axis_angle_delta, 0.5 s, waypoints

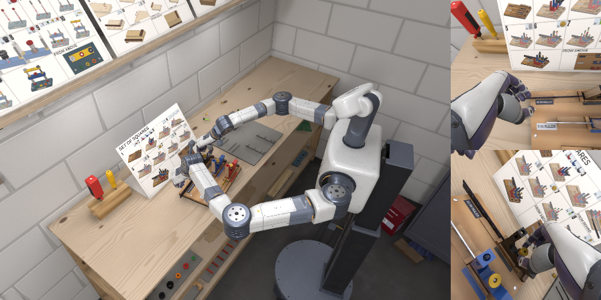R 696 -62 92, -1 0 -100, 94 34 -1, 6, tips 15 32 124, 15 62 125, 6 44 73, -10 41 65, -21 39 59. L 690 153 148, -13 -40 -91, -94 -25 24, 18, tips 15 -31 124, 21 -64 125, 4 -63 125, -12 -64 122, -27 -66 110. Base. Camera 172 970 1253, 26 -67 -70, -93 -36 -1

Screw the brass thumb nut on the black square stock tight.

right position: 0.1 0.1 0.0; rotation: 0.00 -0.01 -1.00 64.3; gripper: 0.0; thumb: 0.1 0.6 -0.1; index: 0.0 -0.6 -0.2; middle: 0.0 0.0 -0.6; ring: 0.0 0.0 -0.6; little: 0.1 0.1 -0.5
left position: 0.0 0.0 0.0; gripper: 1.8; thumb: 0.0 0.0 0.0; index: 0.0 -0.1 0.0; little: 0.0 0.0 0.0
base: 0.0 0.0 0.0
